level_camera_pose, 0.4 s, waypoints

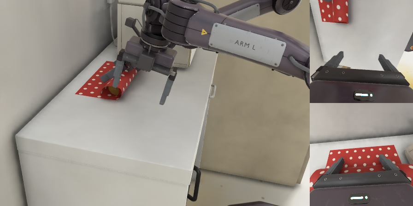R -110 456 990, -75 64 18, 23 0 97, 110. L -15 391 740, -21 98 5, 95 22 -22, 110. Base. Camera 487, 3 50 87, 100 -6 0
R473614497425564518523500597110 L496598435479598505595522478110 B500500500

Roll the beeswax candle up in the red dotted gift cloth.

R472615498426564518523500597110
